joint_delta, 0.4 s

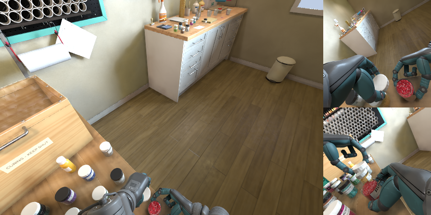R joints -30 23 -16 128 61 -32 22, 335 -31 30, -1 93 -38, 100 1 0, 49, tips 15 14 124, 24 78 125, 7 78 126, -10 43 56. L joints 52 37 -72 134 33 -84 53, 381 9 106, 1 1 -100, -84 54 0, 38, tips 15 -19 124, 24 -74 126, 5 -71 125, -11 -43 56. Torso joints 429. Base. Camera 238 -22 678, 67 -19 -71, -28 -96 0

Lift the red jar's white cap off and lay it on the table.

R469577575509646508437532t500485500i500518500m500518500r500498509 L543598562354715683208485t503472492i498517496m501509497r500500500 B500500500
